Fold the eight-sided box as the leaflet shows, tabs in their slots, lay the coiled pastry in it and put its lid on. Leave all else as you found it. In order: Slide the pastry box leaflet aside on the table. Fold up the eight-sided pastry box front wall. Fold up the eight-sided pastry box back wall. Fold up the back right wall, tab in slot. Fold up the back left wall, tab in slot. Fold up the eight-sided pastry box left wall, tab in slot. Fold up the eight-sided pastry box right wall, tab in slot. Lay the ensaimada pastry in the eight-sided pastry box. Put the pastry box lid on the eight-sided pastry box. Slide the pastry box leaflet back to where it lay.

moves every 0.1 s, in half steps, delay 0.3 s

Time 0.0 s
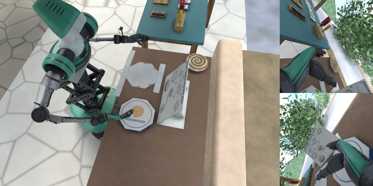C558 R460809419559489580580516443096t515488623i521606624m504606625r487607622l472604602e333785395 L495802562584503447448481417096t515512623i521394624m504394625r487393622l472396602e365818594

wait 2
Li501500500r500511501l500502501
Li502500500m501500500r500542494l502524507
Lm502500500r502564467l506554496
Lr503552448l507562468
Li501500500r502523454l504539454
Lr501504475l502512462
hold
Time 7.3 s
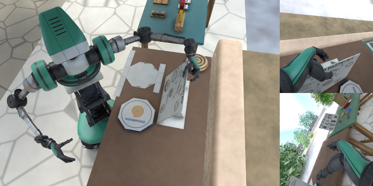C558 R381809346598488515516516403096t515488623i521606624m504606625r487607622l472604602e278798428 L565778452450562439413465535047t515484624i524422625m506423625r490460566l479461560e497760533

L491522492500498500500i500505500m500505500
L489530488t500496500i500505500m500505500
L485530484498498501500t500496500i500505500m500505500
L487524482t500496500i500505500m500505500
L486518485t500496500i500505500m500505500
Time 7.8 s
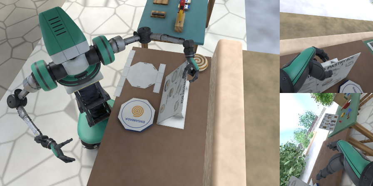C558 R381809346598488514516516403096t515488623i521606624m504606625r487607622l472604602e278798428 L564782450451562439413465535036t515479624i524428625m506428625r490460566l479461560e496762534

L489512488t500496500i500505500m500505500
Lt500495500i500505500m501505500
L498504497t500495500i500505500m501505500
Lt500495500i500505500m500505500
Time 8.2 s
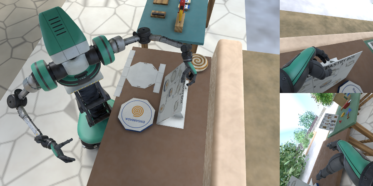C558 R381809346598488514516516403096t515488623i521606624m504606625r487607622l472604602e278798428 L561787447451561438413465534025t515474624i524434626m506434625r490460566l479461559e495763535

Lt500495500i500506500m500505500
Lt499500500i500506500m500505500
Li500506500m500505500
L500500493i500506500m500506500
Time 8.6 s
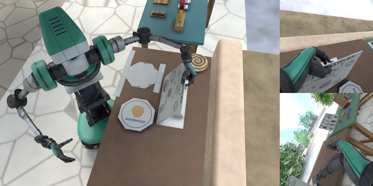C558 R381809346598488514516516403096t515488623i521606624m504606625r487607622l472604602e278798428 L560787446451562438413465534014t515469625i524440626m506440625r490460566l479461560e495763535

L502500483i500505500m500506500
L506500468t501489497i499504498m500503498r500500499l500500499
L510500453t503477492i498508495m499506495r500500497l500500497
L513500440t504466486i497512493m499510492l501500497
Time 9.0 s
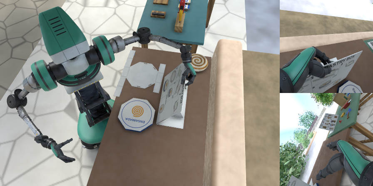C558 R381809346598488514516516403096t515488623i521606624m504606625r487607622l472604602e278798428 L560787445451561438413465534008t515470625i524447626m506447626r490460566l479461560e496762534

L513500435t504467485i497512493m499510493r500500497
L512498436500498497500i495515493m499508496r500500497l501499498
L512498436t503469485r500500497l501500498e517468450
L512498436t502468485r500500497l500500498e516474445
